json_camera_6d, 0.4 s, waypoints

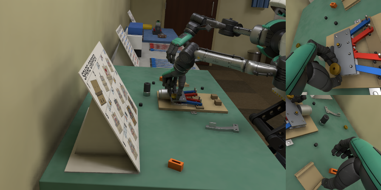R 182 -172 1417, -5 93 36, -86 14 -48, 67, tips 15 6 125, 21 88 126, 4 88 126, -12 88 122, -28 90 109. L 132 -1 1158, -5 94 33, 34 33 -88, 31, tips 16 -24 124, 24 -70 125, 6 -71 125, -10 -40 62, -22 -40 56. Base. Camera 446, 5 -94 -35
{"right": {"position": [0.182, -0.172, 1.417], "rotation": [0.500, 0.334, -0.799, -0.864, 0.139, -0.483], "gripper": 0.067, "thumb": [0.015, 0.006, 0.125], "index": [0.021, 0.088, 0.126], "middle": [0.004, 0.088, 0.126], "ring": [-0.012, 0.088, 0.122], "little": [-0.028, 0.090, 0.109]}, "left": {"position": [0.132, -0.001, 1.158], "rotation": [0.939, -0.071, 0.335, 0.339, 0.330, -0.881], "gripper": 0.031, "thumb": [0.016, -0.024, 0.124], "index": [0.024, -0.070, 0.125], "middle": [0.006, -0.071, 0.125], "ring": [-0.010, -0.040, 0.062], "little": [-0.022, -0.040, 0.056]}, "base": [0.000, 0.000, 0.000]}

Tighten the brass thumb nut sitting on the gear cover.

{"right": {"position": [0.181, -0.172, 1.417], "rotation": [0.500, 0.334, -0.799, -0.864, 0.139, -0.483], "gripper": 0.066, "thumb": [0.015, 0.006, 0.124], "index": [0.021, 0.087, 0.126], "middle": [0.004, 0.087, 0.126], "ring": [-0.012, 0.088, 0.122], "little": [-0.027, 0.090, 0.109]}, "left": {"position": [0.133, -0.002, 1.162], "rotation": [0.434, -0.287, 0.854, 0.899, 0.193, -0.392], "gripper": 0.032, "thumb": [0.015, -0.024, 0.124], "index": [0.024, -0.070, 0.125], "middle": [0.006, -0.071, 0.125], "ring": [-0.010, -0.040, 0.065], "little": [-0.021, -0.040, 0.058]}, "base": [0.000, 0.000, 0.000]}
